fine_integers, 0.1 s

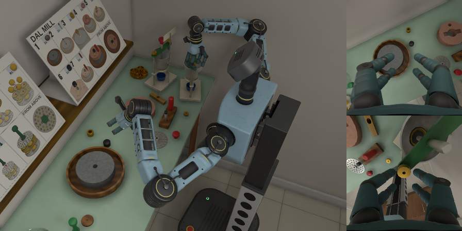R 391 -280 261, -14 5 -99, -37 -93 1, 34, tips 19 -25 131, 19 26 131, -19 25 131, -19 -25 131. L 466 283 299, 55 -7 -83, -27 -96 -10, 39, tips 18 27 131, 19 -28 131, -19 -27 131, -19 27 131. Base. Camera -149 1011 1386, 31 -61 -73, -87 -49 4
39084,-28046,26100,-30554,5789,2372,3425,1879,-2490,13114,1857,2555,13075,-1857,2539,13058,-1857,-2498,13077,46634,28257,29936,-29577,4603,-9128,3881,1811,2729,13126,1857,-2771,13072,-1857,-2711,13077,-1857,2732,13062,0,0,0

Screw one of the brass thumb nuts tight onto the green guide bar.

39079,-29247,26056,-31185,-5371,2403,3414,1878,-2483,13117,1857,2559,13068,-1857,2543,13052,-1857,-2430,13098,46614,28259,29957,-29582,4603,-9137,3936,1813,2724,13130,1857,-2785,13068,-1857,-2713,13070,-1857,2750,13060,0,4,2
